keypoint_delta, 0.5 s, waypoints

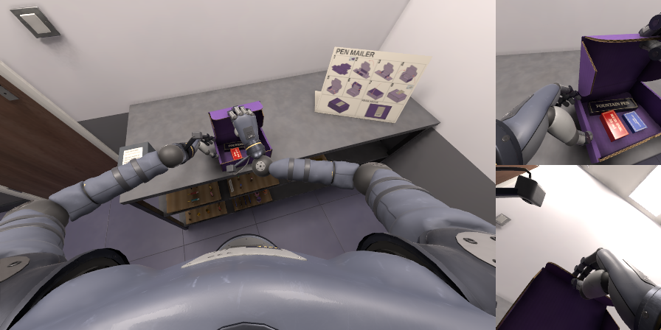R -58 435 460, -41 28 87, -13 -96 25, 0, tips 16 42 122, 22 54 123, 4 53 125, -12 53 122, -27 53 108. L -146 580 416, 59 79 17, 32 -3 -95, 71, tips 16 -5 124, 23 -91 126, 4 -90 126, -13 -91 122, -27 -93 108. Base. Head -3 60. Camera 1460, 0 87 50, 100 0 0

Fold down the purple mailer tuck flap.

R496545516497485504499485502t500499499i500504501m498502500r500503501l500505501 L501508501501499493497502502t499501500i498500500m500500500r500500500l500500500 B500500500 E500500
